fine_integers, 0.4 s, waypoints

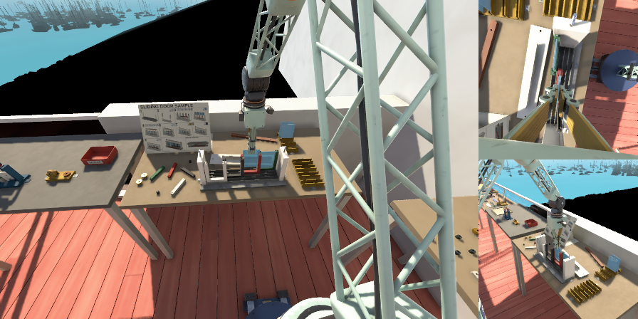R 740 100 198, 0 0 -100, -100 1 0, 3. Base. Camera 62 205 782, 72 -5 -69, -7 -100 0
74007,10006,19833,22115,-22228,-7,252,0,0,0

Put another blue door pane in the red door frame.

74002,10024,16296,22139,-22254,122,43,-7,-6,0
